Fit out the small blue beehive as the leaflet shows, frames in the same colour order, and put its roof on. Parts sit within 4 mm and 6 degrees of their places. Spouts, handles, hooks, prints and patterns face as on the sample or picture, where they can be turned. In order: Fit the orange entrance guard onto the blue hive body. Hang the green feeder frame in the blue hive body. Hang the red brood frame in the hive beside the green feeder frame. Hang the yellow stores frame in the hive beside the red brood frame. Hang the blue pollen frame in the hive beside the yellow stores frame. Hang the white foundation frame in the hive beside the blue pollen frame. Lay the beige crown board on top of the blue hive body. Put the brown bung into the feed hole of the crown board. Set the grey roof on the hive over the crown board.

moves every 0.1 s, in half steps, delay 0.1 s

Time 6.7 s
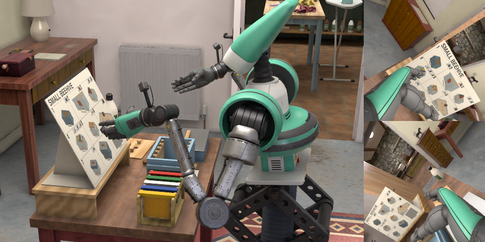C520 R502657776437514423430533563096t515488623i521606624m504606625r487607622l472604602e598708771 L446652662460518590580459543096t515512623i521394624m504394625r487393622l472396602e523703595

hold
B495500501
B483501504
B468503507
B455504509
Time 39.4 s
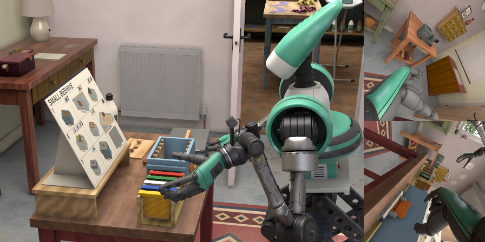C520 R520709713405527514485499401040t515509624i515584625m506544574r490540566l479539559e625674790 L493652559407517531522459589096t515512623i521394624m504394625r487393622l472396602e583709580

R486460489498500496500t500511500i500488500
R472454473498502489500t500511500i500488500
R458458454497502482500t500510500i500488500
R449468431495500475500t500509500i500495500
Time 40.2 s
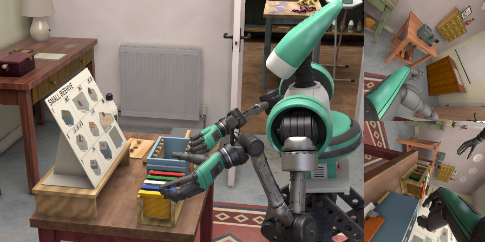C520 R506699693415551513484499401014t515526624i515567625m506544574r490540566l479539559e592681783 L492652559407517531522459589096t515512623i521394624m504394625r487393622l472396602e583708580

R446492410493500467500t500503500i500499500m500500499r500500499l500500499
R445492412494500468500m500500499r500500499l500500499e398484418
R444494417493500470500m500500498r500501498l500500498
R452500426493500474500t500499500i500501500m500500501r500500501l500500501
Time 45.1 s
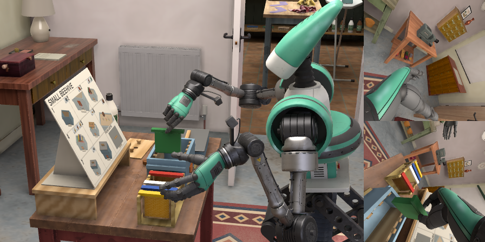C520 R489679700443582508483499401006t515532624i515562625m507545563r490542556l478542551e571671775 L492652559407517531522459589096t515512623i521394624m504394625r487393622l472396602e583708580

R500502500
hold
hold
hold
R501514498502498501500
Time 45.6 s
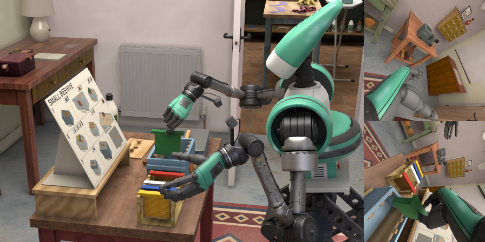C520 R489680700443582508483499401006t515532624i515562625m507545563r490542556l478542551e571672775 L492652559407517531522459589096t515512623i521394624m504394625r487393622l472396602e583708580

R503530499
R502548501496498502500
R501558503489498502500
R502568504487500501500
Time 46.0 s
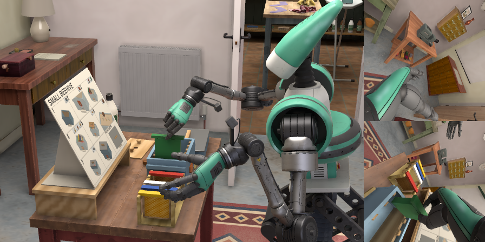C520 R489686700442581507484498401006t515532624i515562625m507545563r490542556l478542551e574675776 L492652559407517531522459589096t515512623i521394624m504394625r487393622l472396602e583708580

R502566504486500503500
R502552501489500502500
R500534500492500502500
R500518500494500501500
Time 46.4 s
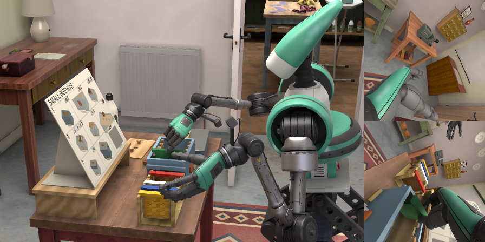C520 R489699700441581499485488402006t515532624i515562625m507545563r490542556l478542551e581681777 L492652559407517531522459589096t515512623i521394624m504394625r487393622l472396602e583708580

R502508501
hold
hold
hold
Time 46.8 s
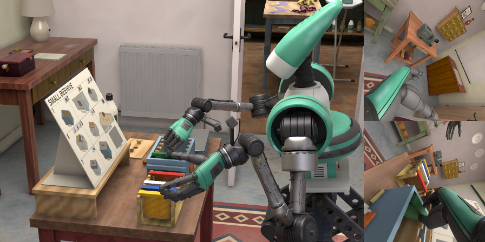C520 R489702700441581497485486402006t515532624i515562625m507545563r490542556l478542551e583683777 L492652559407517531522459589096t515512623i521394624m504394625r487393622l472396602e583708580

hold
R500508500498500499500
R498516499
R499518497
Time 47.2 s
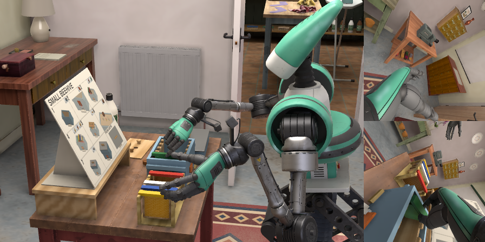C520 R489702700441581497485485402006t515532624i515562625m507545563r490542556l478542551e583683777 L492652559407517531522459589096t515512623i521394624m504394625r487393622l472396602e583708580

R501512498
R500508500
hold
hold
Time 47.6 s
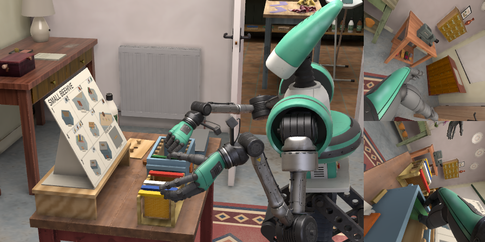C520 R489705700441581497485485402006t515532625i515562625m507545563r490542556l478542551e583684776 L493652559407517531522459589096t515512623i521394624m504394625r487393622l472396602e583708580

R500502500501500498500
hold
hold
Rt500509497i501492498r500501500
Rt500503499i501497499r500501500
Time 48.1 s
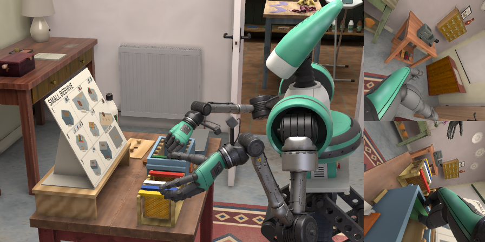C520 R489705700442581497484485402006t515532625i515562625m507545563r490542556l478542551e583684776 L493652559407517531522459589096t515512623i521394624m504394625r487393622l472396602e583708580

Rt500499500i500501500r500499500
Rt500499500i500502500r500499500
Rt500499500i500503500
Rt500499500i500504500
